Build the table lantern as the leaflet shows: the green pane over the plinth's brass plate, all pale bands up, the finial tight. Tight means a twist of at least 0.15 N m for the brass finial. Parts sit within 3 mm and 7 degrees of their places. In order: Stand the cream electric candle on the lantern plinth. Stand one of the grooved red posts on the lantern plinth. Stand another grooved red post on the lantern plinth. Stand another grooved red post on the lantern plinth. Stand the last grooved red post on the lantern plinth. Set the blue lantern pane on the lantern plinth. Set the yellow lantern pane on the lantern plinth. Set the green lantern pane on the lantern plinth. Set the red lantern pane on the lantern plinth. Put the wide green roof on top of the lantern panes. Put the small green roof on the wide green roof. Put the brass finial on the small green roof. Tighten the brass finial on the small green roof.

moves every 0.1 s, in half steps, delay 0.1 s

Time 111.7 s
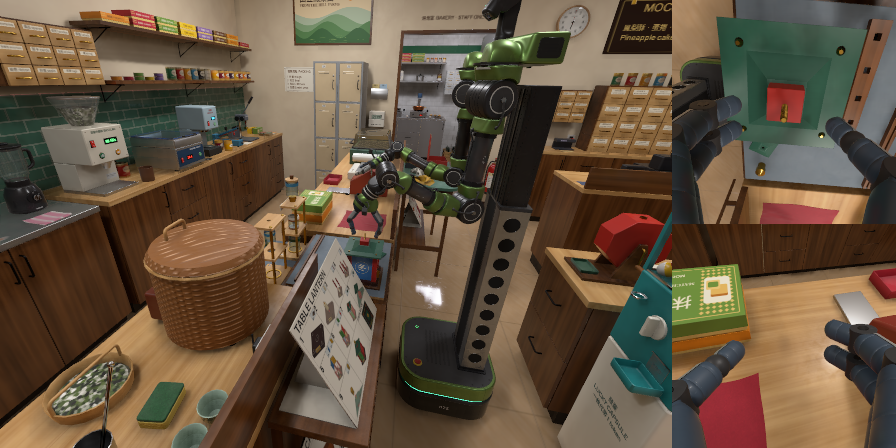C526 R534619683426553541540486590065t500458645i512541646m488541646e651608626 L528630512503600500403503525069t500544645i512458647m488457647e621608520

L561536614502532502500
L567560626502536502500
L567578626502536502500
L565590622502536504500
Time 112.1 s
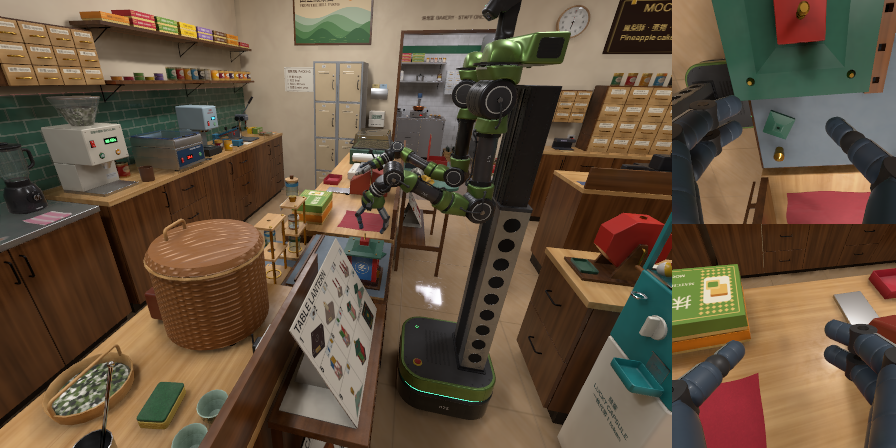C526 R535619683426553541540486590065t500458645i512541646m488541646e651608626 L537635530502600499409502541069t500544645i512458647m488457647e632608520

L559602610504534502500
L550608593504528502500
L538604571504522502500
L525590545
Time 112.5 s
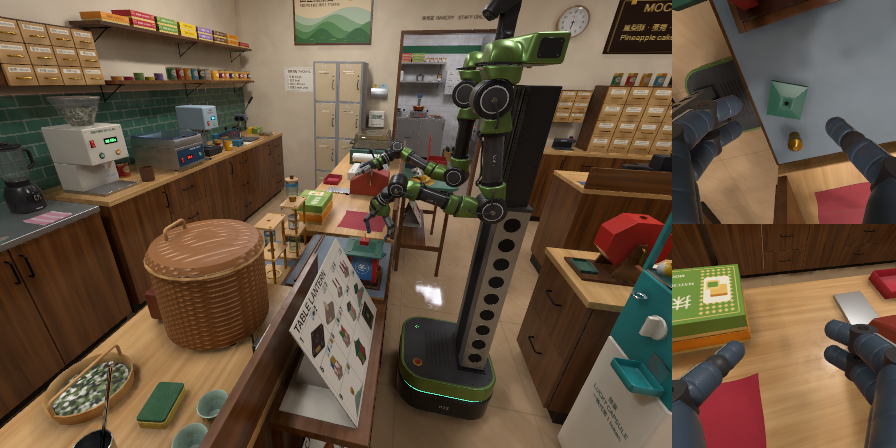C526 R534619683426553541540486590065t500458645i512541646m488541646e650608626 L546651548501600499418501557069t500544645i512458647m488457647e642606516

L515568522
L508538508
hold
hold
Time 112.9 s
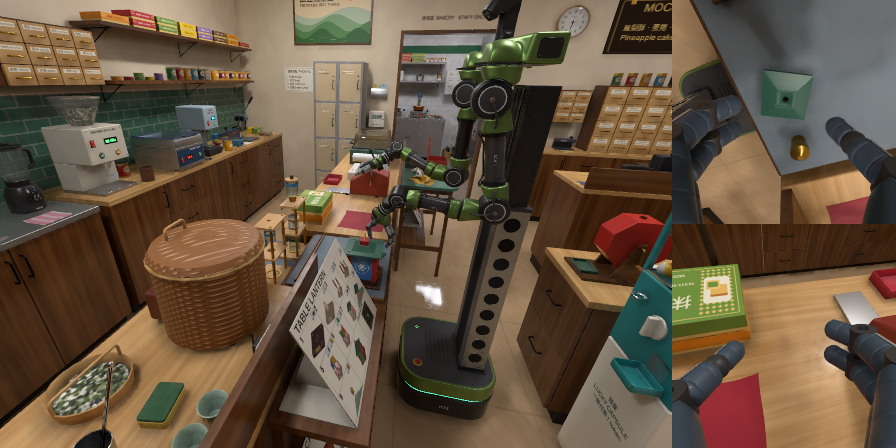C526 R534619683426553541540486591065t500458645i512541646m488541646e650608626 L548662552500600500420500560069t500544645i512458647m488457647e644606514

L502500500500502500500
hold
hold
L502522500t500495501i500504500m500504500
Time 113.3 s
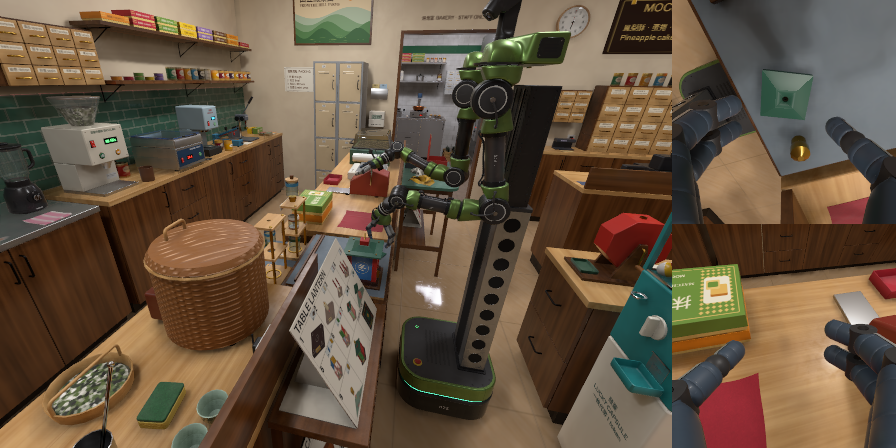C526 R534619683426553541540486591065t500458645i512541646m488541646e650608626 L548662552500600500421500561069t500544645i512458647m488457647e644606514

L502544498500502500500i500505500m500505500
L502558498500504502500t500495500i500505500
L502558498t500495500i500505500m500505500
L502552500t500495500i500505500m500505500
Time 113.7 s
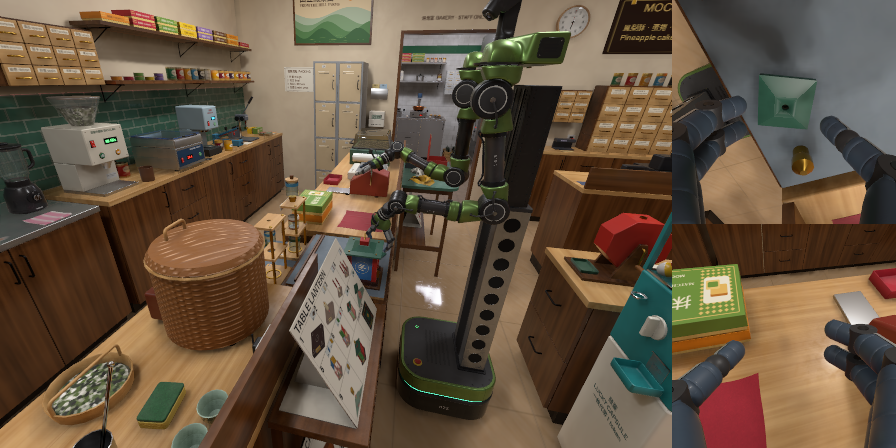C526 R534619683426553541540486591065t500458645i512541646m488541646e650608626 L548669552500600500422500562060t500539646i512462647m488462647e644606514

L502542500t500495500i500505500m500505500
L502528500t500495500i500505500m500505500
Lt500495500i500505500m500505500
Lt500499500i500501500m500506500
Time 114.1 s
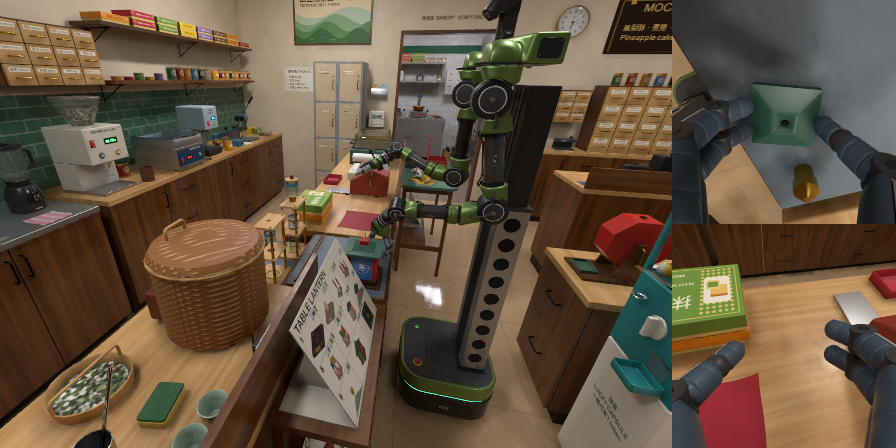C526 R534619683426553541540486591065t500458645i512541646m488541646e650608626 L548675552500600500422500562049t500533646i512467647m488467647e643606514

Lt500494499i500505499m500505499
hold
L502502498
hold
hold
L504500498
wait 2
L502500498t500495499i500504499m500505499
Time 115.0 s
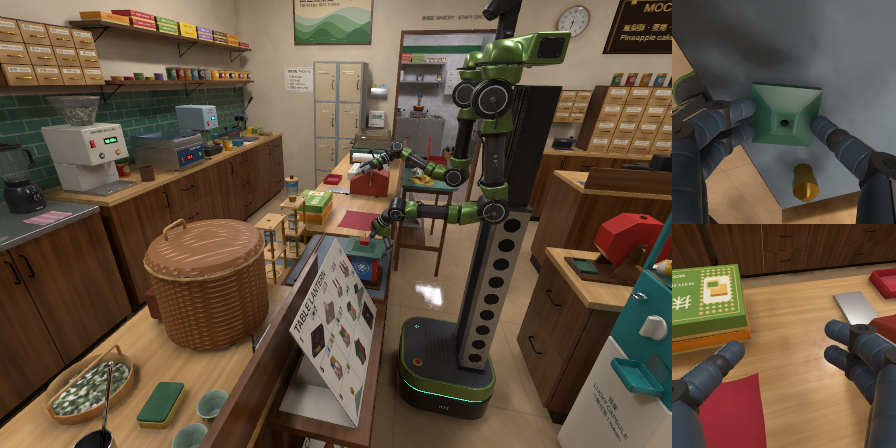C526 R534619683426553541540486591065t500458645i512541646m488541646e650608626 L548675552499600500422499562043t500530645i512469646m488469646e643606514

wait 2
L502500498t500495499i500505500m500505500
Lt500494499i500505500m500506500
L504500498t500493499i500506500
Li500506499m500506499
L504500498t500492498i500507499m500507499
L502494498t500491497i500508498m500508498
L502472498t500490497
L500442496
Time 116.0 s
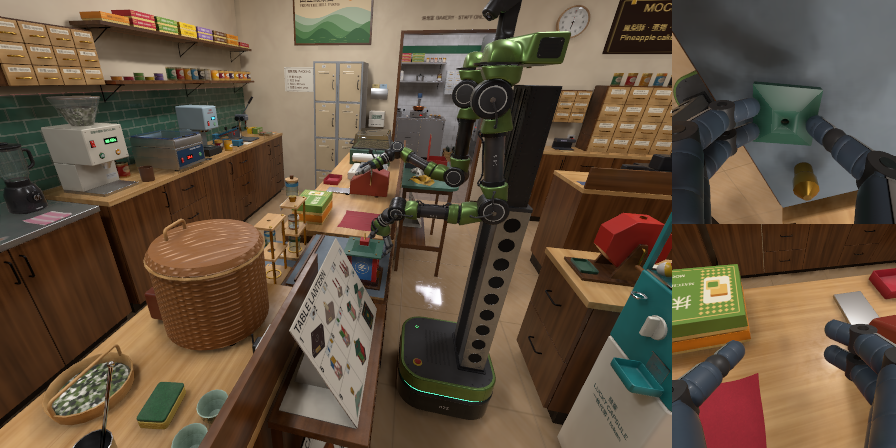C526 R534619683426553541540486591065t500458645i512541646m488541646e650608626 L548675552500600500422500563038t500527645i512472646m488472646e643606514

L494402486500496500500t500488497i500510498m500510498
L489374474500492500500
L479356453500486498500t500487496i500511497m500511497
L472354435500480498500t500486496i500512497m500512497
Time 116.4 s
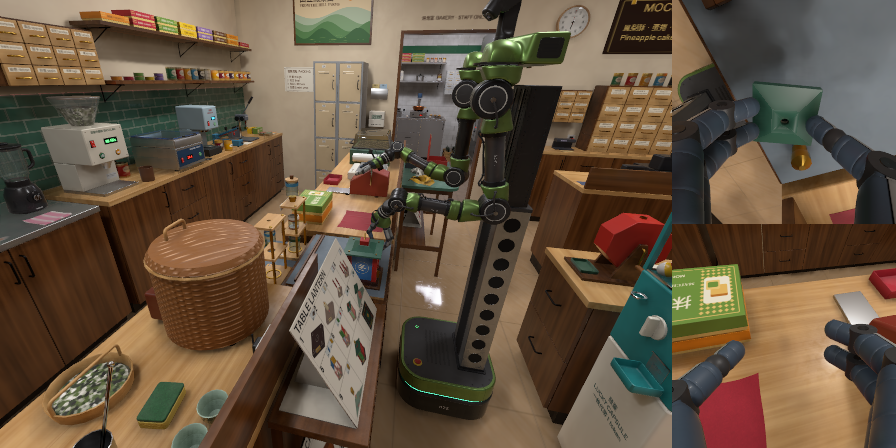C526 R534619683426553541540486591065t500458645i512541646m488541646e650608626 L547662550499600500421499561038t500527645i512472646m488472647e644606514

L462360417500474498500
L456368405498470498500t500484495i500513496m500513496
L449378393498468498500
L445390383498464498500t500482494i500515496m500515496
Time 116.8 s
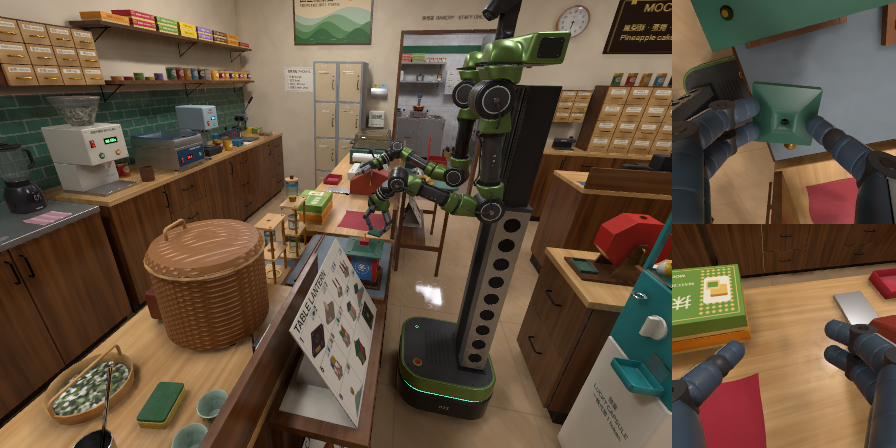C526 R534619683426553541540486591065t500458645i512541646m488541646e650608626 L542639539500600501414500551038t500527645i512472646m488472647e639607518

L443408378498464498500
L445428381498464500500t500481494i500516496m500516496
L455464399498470500500t500480493m500516495
L468494423498476500500t500479493i500517495m500517495
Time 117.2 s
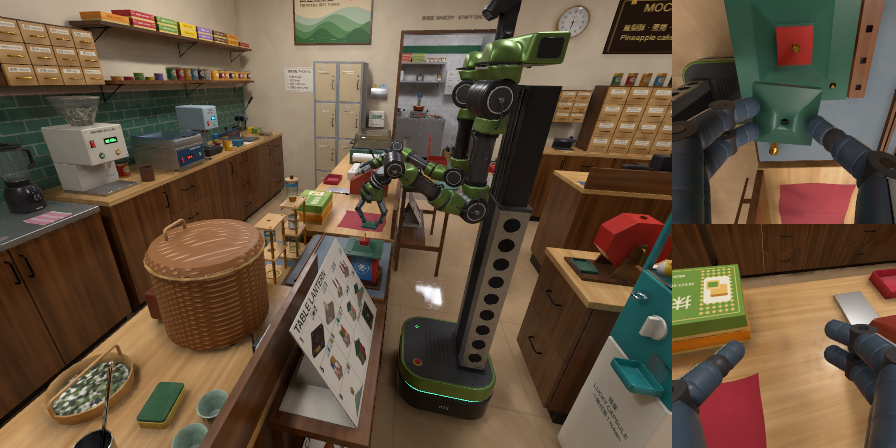C526 R534619683426553541540486591065t500458645i512541646m488541646e650608626 L532623520501600501405500532037t500527645i512472646m488472647e624608520

L483508456
Lt500478491i500519494m500519494
L498502494498498500500
hold
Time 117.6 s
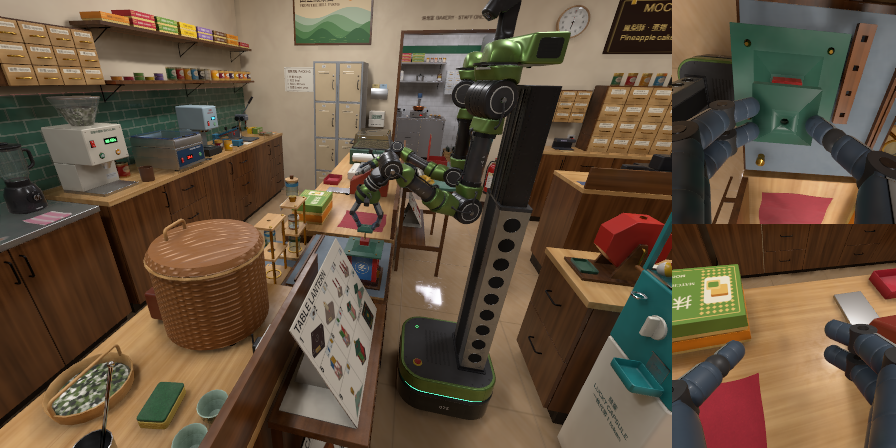C526 R534619683426553541540486591065t500458645i512541646m488541646e651608626 L528622510501600501403501523037t500527644i512472646m488472647e619608520

hold
hold
hold
L502504500
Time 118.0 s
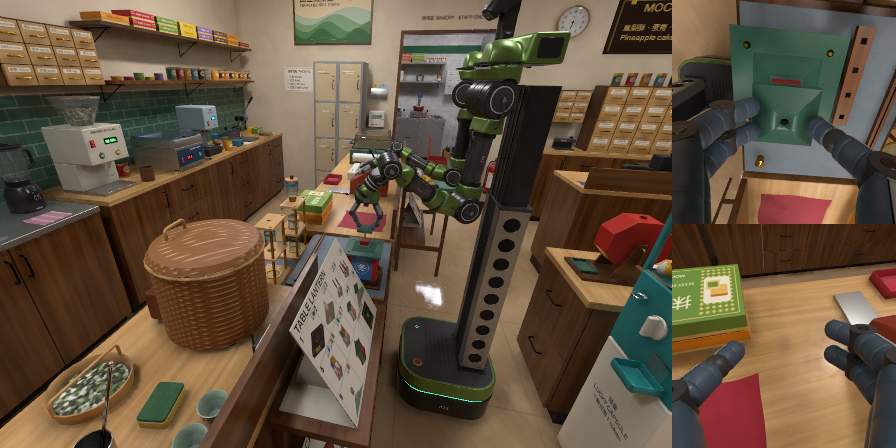C526 R534619683426553541540486591065t500458645i512541646m488541646e651608626 L528622510501600500403501522037t500527644i512472646m488472647e619608519

L502510500
L502514500
L502516500
L502518498
